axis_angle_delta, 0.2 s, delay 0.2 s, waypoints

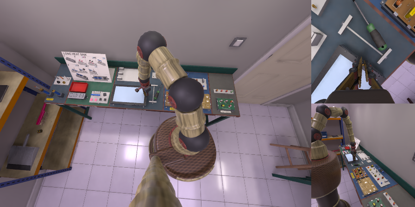R 521 126 39, 0 0 -100, -94 -35 0, 7. Base. Camera 33 179 1054, 34 -10 -93, -27 -96 0

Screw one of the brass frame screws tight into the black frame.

position: -0.6 0.1 -0.1; rotation: 0.00 0.00 -1.00 54.4; gripper: 1.7
base: 0.0 -0.1 0.0
